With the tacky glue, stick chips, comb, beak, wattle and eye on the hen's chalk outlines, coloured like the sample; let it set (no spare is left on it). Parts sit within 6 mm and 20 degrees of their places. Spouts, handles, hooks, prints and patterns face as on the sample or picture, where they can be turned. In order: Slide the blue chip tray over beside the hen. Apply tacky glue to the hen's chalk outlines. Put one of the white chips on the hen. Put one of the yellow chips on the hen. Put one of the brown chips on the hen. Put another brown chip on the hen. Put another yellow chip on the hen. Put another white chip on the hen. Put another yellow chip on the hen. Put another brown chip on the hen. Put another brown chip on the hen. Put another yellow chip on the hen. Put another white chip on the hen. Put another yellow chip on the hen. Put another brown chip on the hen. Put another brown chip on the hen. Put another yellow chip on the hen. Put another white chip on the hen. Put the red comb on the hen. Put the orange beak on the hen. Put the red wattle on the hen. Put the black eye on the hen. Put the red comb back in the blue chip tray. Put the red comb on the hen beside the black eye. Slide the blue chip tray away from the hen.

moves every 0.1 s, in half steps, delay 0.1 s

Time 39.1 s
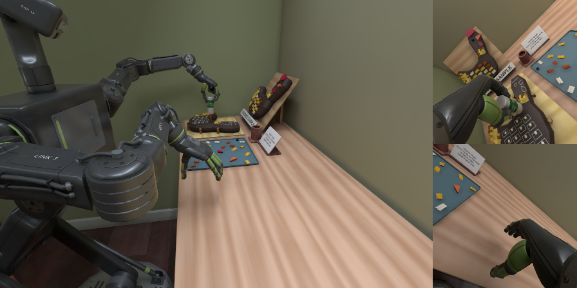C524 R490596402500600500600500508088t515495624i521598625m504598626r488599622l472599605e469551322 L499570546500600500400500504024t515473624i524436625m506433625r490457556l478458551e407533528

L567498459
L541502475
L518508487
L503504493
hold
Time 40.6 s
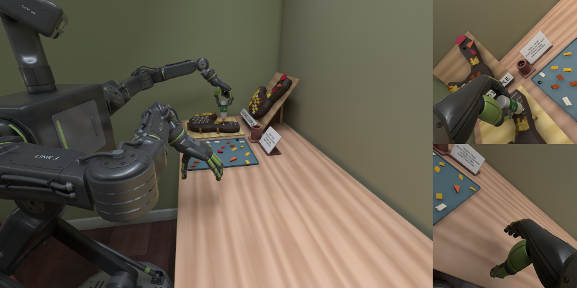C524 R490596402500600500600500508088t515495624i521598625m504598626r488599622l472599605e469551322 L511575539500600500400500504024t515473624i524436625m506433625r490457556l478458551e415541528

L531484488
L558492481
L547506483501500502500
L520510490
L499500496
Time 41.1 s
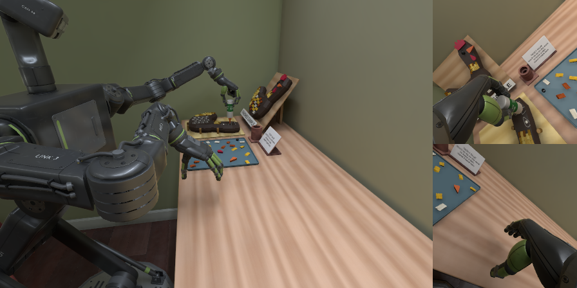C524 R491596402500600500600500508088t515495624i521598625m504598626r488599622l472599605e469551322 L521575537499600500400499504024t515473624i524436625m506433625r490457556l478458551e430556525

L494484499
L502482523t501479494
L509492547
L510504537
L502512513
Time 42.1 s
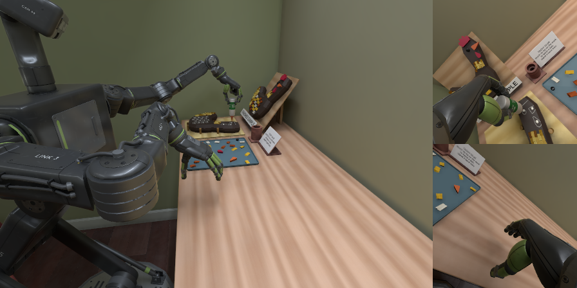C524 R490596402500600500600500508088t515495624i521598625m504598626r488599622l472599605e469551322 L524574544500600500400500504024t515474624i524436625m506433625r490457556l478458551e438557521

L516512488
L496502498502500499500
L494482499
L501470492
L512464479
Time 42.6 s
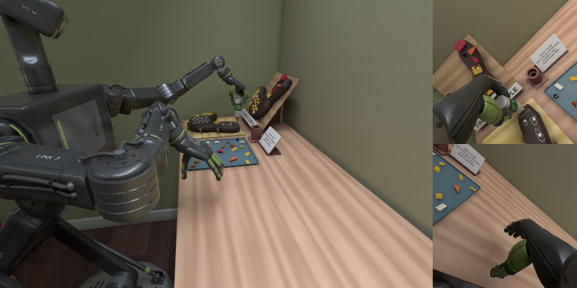C524 R490596402500600500600500508088t515495624i521598625m504598626r488599622l472599605e469551322 L529574542500600500400500504024t515474624i524436625m506433625r490457556l478458551e444558518

L531462458
L551462431
L564474415502500499500
L568488409
L559498421
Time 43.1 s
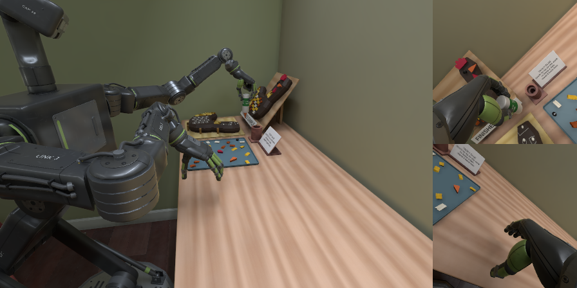C524 R491596402500600500600500508088t515495624i521598625m504598626r488599622l472599605e469551322 L540566528500600500400500504024t515474624i524436625m506433625r490457556l478458551e455555511

L545504439
L524512465
L507518485
L498514497
hold
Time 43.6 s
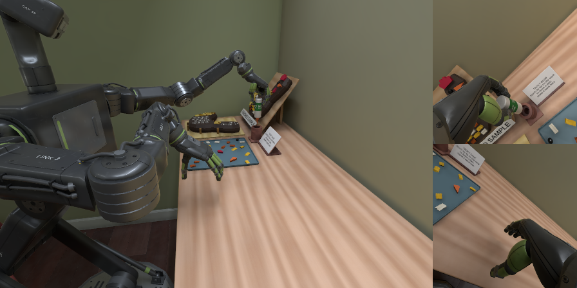C524 R490596402500600500600500508088t515495624i521598625m504598626r488599622l472599605e469551322 L551570515499600500400499504024t515474624i524436625m506433625r490457556l478458551e463556504

hold
hold
L498508497
L498522497
L498530497
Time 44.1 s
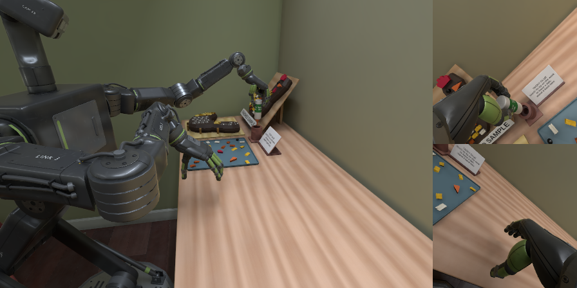C524 R490596402500600500600500508088t515495624i521598625m504598626r488599622l472599605e469551322 L551572515500600500400500504024t515474624i524436625m506433625r490457556l478458551e462558504

L496532498
L496532498
L498532497
L498528497
L496524498
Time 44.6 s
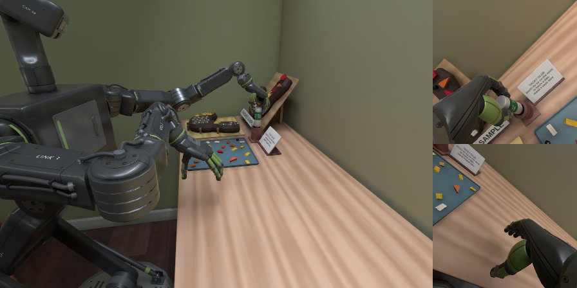C524 R490596402500600500600500508088t515495624i521598625m504598626r488599622l472599605e469551322 L551582514500600500400500504024t515474624i524436625m506433625r490457556l478458551e460563505

L496518498
L499512498500502497500t501483496i498507498m500508497
Lt500494499i499502499m500503499
L496498498500500500500t500501500i500499500m500499500
Lt500503500i501497500m500497500
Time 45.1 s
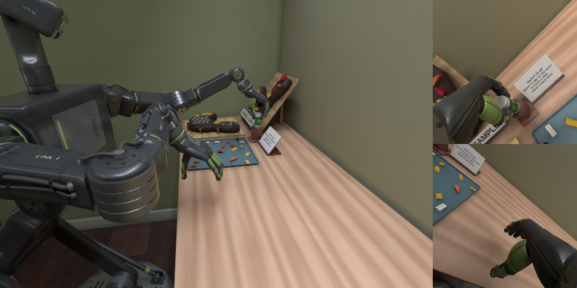C524 R490596402500600500600500508088t515495624i521598625m504598626r488599622l472599605e469551322 L551586515500600500400500505026t514475624i523436625m506433625r490457556l478458551e458565506

Lt500505500i500495500m500495500
Lt500506500i500490500m500492500r500502504l500502504
Lt501505500i500492500m500495500l500501503
Lt501502500r500502507l501502506
L499494498r500500504l501501502
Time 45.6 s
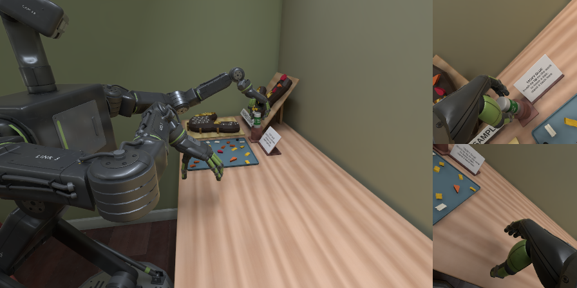C524 R491596402500600500600500508088t515495624i521598625m504598626r488599622l472599605e469551322 L551586514500600500400500505041t515481624i524426625m506425625r490459559l478460554e458565506

L499480498r500500502l500500502
L496462498r500500502l500500502
L492446499l500500503
L482440496r500500502l500500502
L455458493r500500502l501500502e469494529
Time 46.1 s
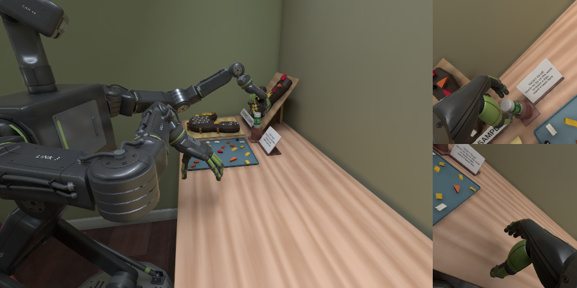C524 R491596402500600500600500508088t515495624i521598625m504598626r488599622l472599605e469551322 L550577514500600500400500505041t515481624i524425625m506425625r490459564l478460558e460561506

L427482491
L417496491498500501500
L424498490r500501501
L447500491
L468498493
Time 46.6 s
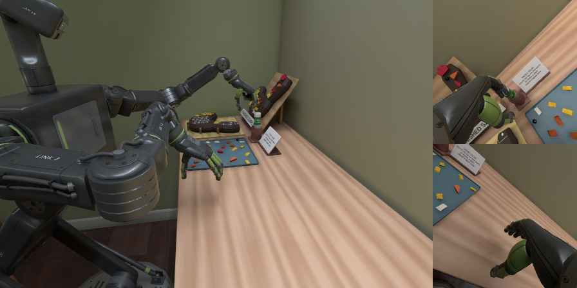C524 R490596402500600500600500508088t515495624i521598625m504598626r488599622l472599605e469551322 L533574512500600501400500505041t515481624i524425625m506425625r490460566l479461560e443563518

L485498493
L493498497
hold
hold
hold
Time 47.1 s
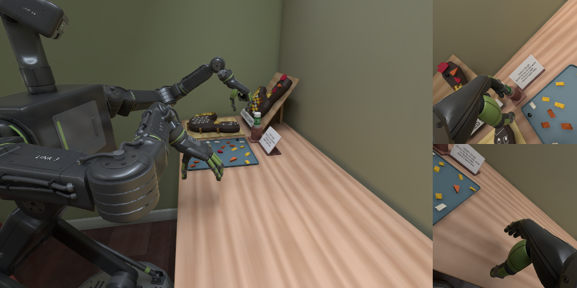C524 R491596402500600500600500508088t515495624i521598625m504598626r488599622l472599605e469551322 L530574512500600500400500505041t515481624i524425625m506425625r490460566l479460560e441562519

hold
Li500499501m500501500
Lt500507501i499491502m499509496
Lt500518501i496480501m499524479
Lt500526499i495477499m499530459
Lt500523498i493481498m500521459
Lt500515497i497488497m500507473
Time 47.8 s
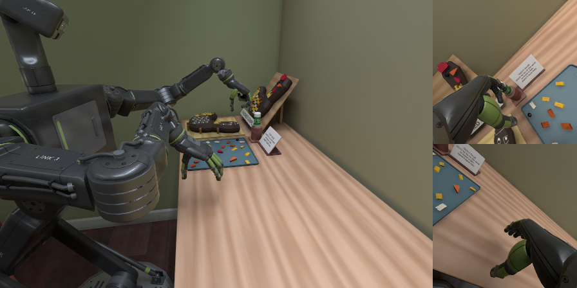C524 R490596402500600500600500508088t515495624i521598625m504598626r488599622l472599605e469551322 L530574512500600500400500505058t515501625i520404626m505454594r490460566l479460560e441562519

Li497493498m501500488
Lm501500495
hold
hold
hold
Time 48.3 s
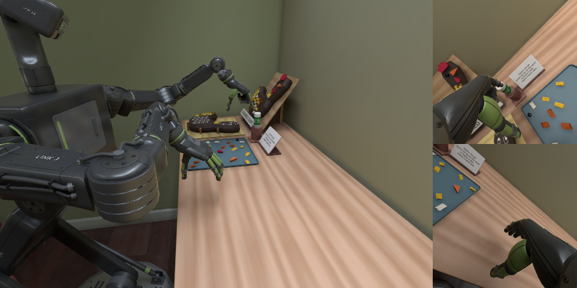C524 R490596402500600500600500508088t515495624i521598625m504598626r488599622l472599605e469551322 L530574512500600500400500505072t515512623i516394624m506457575r490460566l479460560e441562519

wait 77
L491500491499494498500t500485502i499508502
L481504484499488498500t500483499i499512502
L460516472500476500500t500483495i500512501
L440526457500462500500t500488488i500512495
L425536443502452499500t501489485i500511490
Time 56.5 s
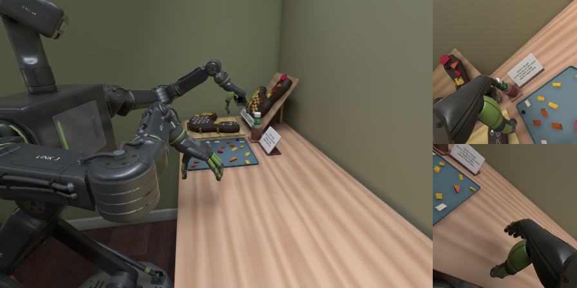C524 R491596402500600500600500508088t515495624i521598625m504598626r488599622l472599605e469551322 L523578506500600500401500487044t515492618i515409625m506457575r490460566l479460560e432561523

L415540433499444498500t502488488i501513483
L412544428497442500500t501487493i501511487
L412544428498440501500t501490497i501510492
L414544429500440500500t500495499i501510498
L419540432500444500500t501496500i501506500e541556478
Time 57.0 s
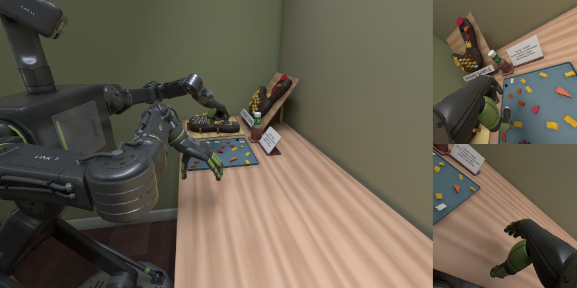C524 R490596402500600500600500508088t515495624i521598625m504598626r488599622l472599605e469551322 L502589489500600500419501442020t517476606i516426608m506457575r490460566l479460560e426558525

L439526450500458500500t501496500i501505500e536538482
L462514468500474500500t500502500i500502499e528506487
L474512474500482503500t499498498i501508497m500500498r500499498l500500498e525478494
L474510477500484503500t500499500i500502500m500499500r500499500l500501500e523458498
L475510479500484500500t500499500e522452499
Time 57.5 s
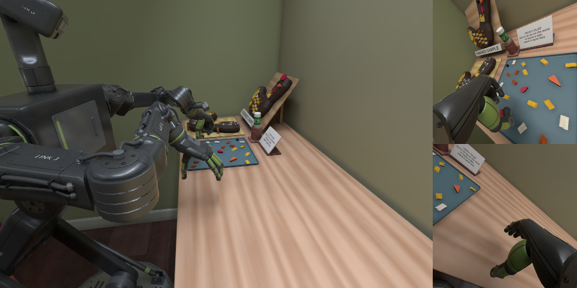C524 R490596402500600500600500508088t515495624i521598625m504598626r488599622l472599605e469551322 L488597478500600500442501419012t517473606i518436606m506457573r490459565l479461559e435561522

L474510477500482500500t501494499i501505499m500500499r500500499l500500499e525454497
L472512478500482500500t500500501i500499500m499500500r500501500l500500501e527454493
L470512479500482500500e527456490
Re501498502 L474510484501484502500t500502501m500500501r500500501l500500501e525464490
L481506487501488502500e521474492
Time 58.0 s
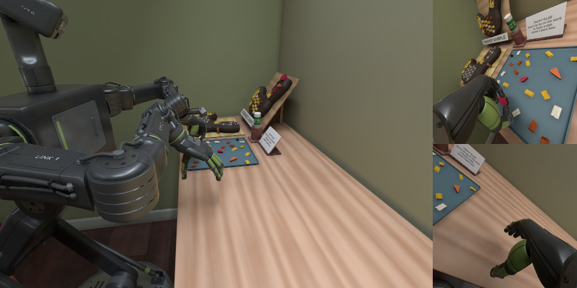C524 R490596402500600500600500508088t515495624i521598625m504598626r488599622l472599605e469551322 L482600473501600500455501411011t517472607i518435607m506456574r490460566l479461560e441551520

L489502491e511490495
Le503496500
hold
hold
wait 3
L496516498500498500500
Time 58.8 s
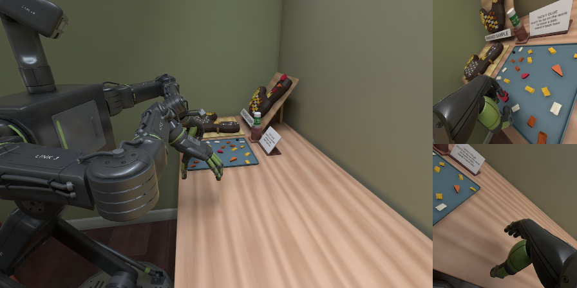C524 R490596402500600500600500508088t515495624i521598625m504598626r488599622l472599605e469550322 L480601472500600500458500409012t517472607i518434607m506456574r490460566l478461560e444547519

L495534496
L495548496
L495554496
L496546498
L498530497499500498500
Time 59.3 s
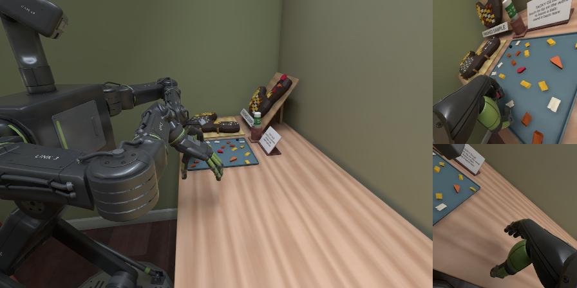C524 R491596402500600500600500508088t515495624i521598625m504598626r488599622l472599605e469550322 L480613471500600500459500409012t517472607i518434607m506456574r490460566l478461560e446552518

L498518497
L499510498
hold
L497500500
L497498500
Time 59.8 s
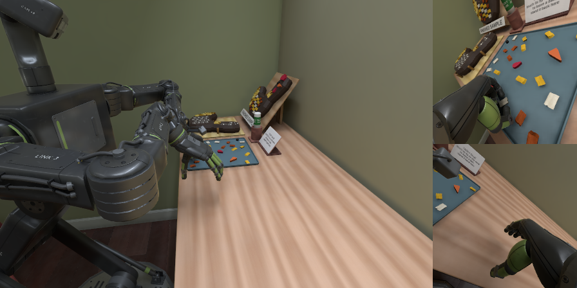C524 R490596402500600500600500508088t515495624i521598625m504598626r488599622l472599605e469550322 L480617471500600500459500409012t517472607i518434607m506456574r490460566l478461560e446553517

hold
hold
L499500498
L499502498
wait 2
L497504500
L497506500i500501501
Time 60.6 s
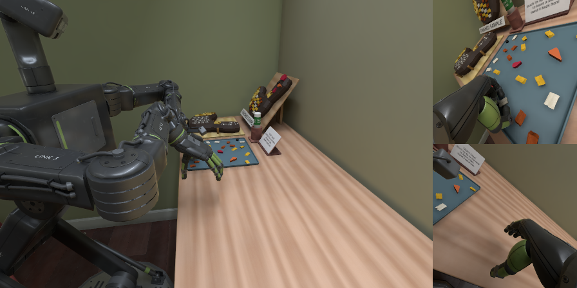C524 R490596402500600500600500508088t515495624i521598625m504598626r488599622l472599605e469550322 L480617471501600500459500409011t517471606i518434607m506456574r490460566l478461560e446554517

hold
hold
L497500502
L495494503t500496501i500504501
Li500504501
Lt500496500i500505500
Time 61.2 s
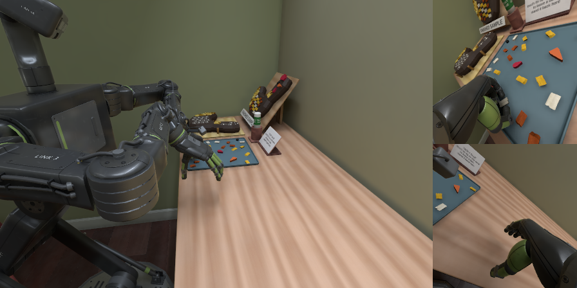C524 R491596402500600500600500508088t515495624i521598625m504598626r488599622l472599605e469550322 L480617472500600500459500409009t517470607i518437608m506456574r490460566l478461560e445553518

Lt500497500i501505500
Li501505500
L499496498t500502499i500501499
Lt500500498i500502498m500500499r500500499l501500499
Lt501498498i501503498m500500497r500500497l501500497
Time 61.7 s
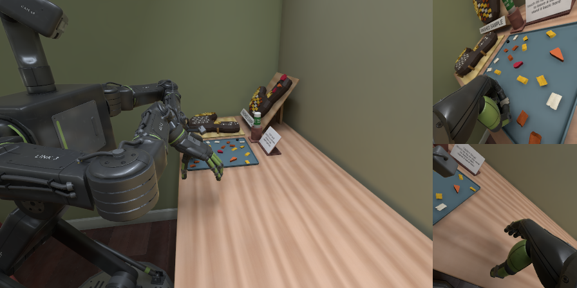C524 R490596402500600500600500508088t515495624i521598625m504598626r488599622l472599605e469550322 L479617472500600500459500409005t517468607i518441608m506456574r490460566l478461560e445553518

L497496500t501496499
L498484501i500503499m500500497r500500497
L500472507500504500500t500497499i500504499m500500497r500500497l500500497
L505470531500512500500m500500497
L509474557500522500500t500496498i501505498m500500497r500500497
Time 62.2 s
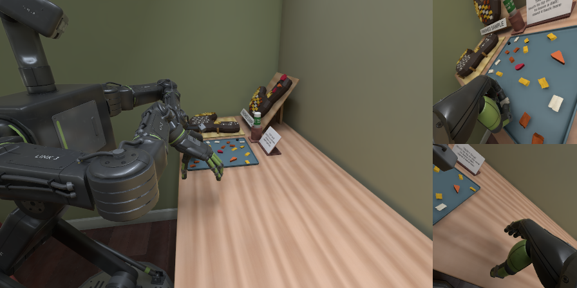C524 R491596402500600500600500508088t515495624i521598625m504598626r488599622l472599605e469550322 L480614473500600500458500409003t518467606i518442608m506456570r490460562l479461556e443552519

L510472586500532500500m500500497r500499497l500499498
L509466605500538500500
L500464613500542500500m500500497
L490464613500544500500m500499498r499499499l500499499e337498506
L483464613500544500500e349506488
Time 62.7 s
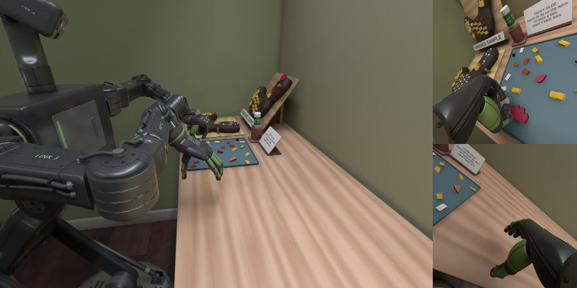C524 R490596402500600500600500508088t515495624i521598625m504598626r488599622l472599605e469551322 L481605500500600499430499429003t518467606i518442608m506456565r490459558l479460553e400548529

L477466612500544500500e373504480
L473474613500544500500e399500476
L471484614501544502500e429496480
L474490607502542499500e458498486
L478496597502540499500e477504492
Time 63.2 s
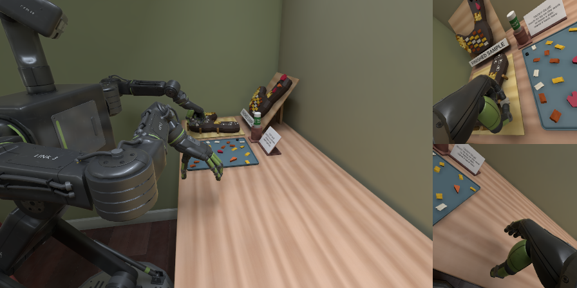C524 R490596402500600500600500508088t515495624i521598625m504598626r488599622l472599605e469550322 L475598532500600499407499462003t518467606i518442608m506455565r490458558l478459552e376548523

L483500579503532500500e500508500
L489502560503526500500e507510503
L494506536500518500500e507512503
L497506520500510500500
L497502507
